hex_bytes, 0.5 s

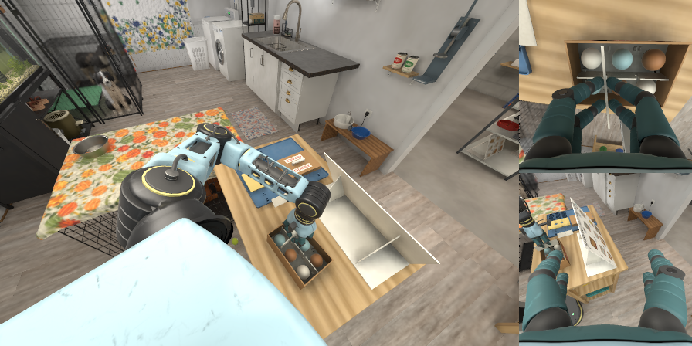R 509 314 -39, -9 49 87, 100 2 9, 112, tips 19 -66 131, 19 66 131, -19 66 131, -19 -66 131. L 121 578 232, -3 100 3, 56 4 -83, 1, tips 18 8 131, 19 -9 131, -19 -7 130, -19 12 132. Base. Head 52 49. Camera 706, 0 75 66, 100 0 0

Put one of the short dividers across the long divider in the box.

8008008008008008000008008008008008008008008008008008008008757817C581B81288FFEA8117BA7E78008417DD800800800800812802800800800800800
